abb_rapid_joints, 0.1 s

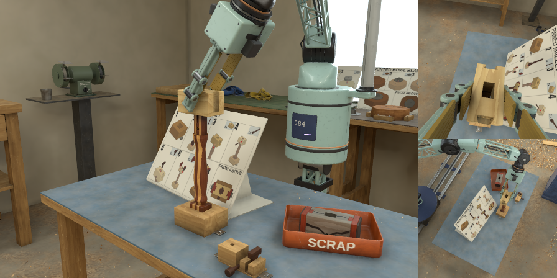R joints -22 64 43 -33 89 -63, 1020 198 336, 0 -58 -81, -100 0 0, 55. Torso joints 165. Base. Camera 1706 853 463, -72 -66 -23, -68 74 0
MoveAbsJ [-21.8,63.7,42.8,-32.8,88.8,-62.9], vmax, fine, tool0;
g_MoveTo 55.4;
Set_torso [165.0];
Set_base [0.0,0.0,0.0];

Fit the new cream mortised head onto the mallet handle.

MoveAbsJ [-21.8,63.7,43.1,-32.8,88.4,-62.8], vmax, fine, tool0;
g_MoveTo 44.7;
